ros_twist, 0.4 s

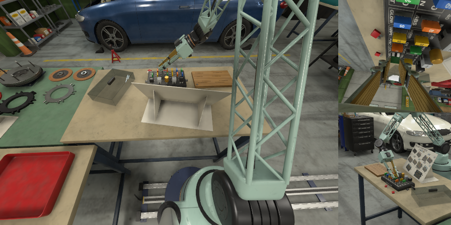R 820 227 97, 0 75 -67, -100 0 0, 28. Camera 52 207 583, 58 -3 -82, -4 -100 0

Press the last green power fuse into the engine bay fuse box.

twist: {linear: {x: -0.001, y: -0.012, z: -0.013}, angular: {x: 0.00, y: 0.00, z: 0.00}}
gripper: {position: 0.023}
